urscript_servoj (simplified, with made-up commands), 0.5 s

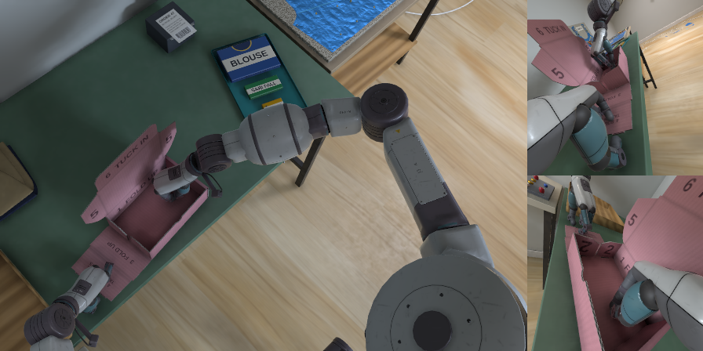R joints 108 35 -104 91 77 -35 8, 774 -13 23, 0 1 -100, 60 80 1, 0, tips 19 50 152, 25 62 154, 9 56 79. L joints 77 61 -66 92 105 -47 -52, 709 301 1, 5 -10 -99, -42 90 -11, 21, tips 24 -29 132, 25 -87 135, 8 -54 93. Torso joints 450. Base. Camera 312 320 1509, 20 -35 -91, -71 -70 11
right: servoj([1.8821, 0.6108, -1.8113, 1.5946, 1.3510, -0.6046, 0.1482])
right: rq_move(255)
right: set_thumb([0.019, 0.050, 0.152])
right: set_index([0.025, 0.062, 0.154])
right: set_middle([0.009, 0.056, 0.079])
left: servoj([1.3354, 1.0704, -1.1506, 1.6139, 1.8257, -0.8246, -0.9059])
left: rq_move(210)
left: set_thumb([0.024, -0.029, 0.132])
left: set_index([0.025, -0.087, 0.135])
left: set_middle([0.008, -0.054, 0.093])
set_torso([0.450])
set_base([0.000, 0.000, 0.0000])

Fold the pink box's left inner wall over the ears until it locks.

right: servoj([1.8635, 0.6024, -1.8208, 1.5733, 1.3520, -0.5947, 0.1329])
right: set_thumb([0.025, 0.078, 0.140])
right: set_index([0.031, 0.036, 0.140])
left: servoj([1.3457, 1.0407, -1.1576, 1.6182, 1.7847, -0.8192, -0.8598])
left: rq_move(209)
left: set_thumb([0.024, -0.029, 0.134])
set_torso([0.449])
set_base([0.000, 0.000, 0.0009])
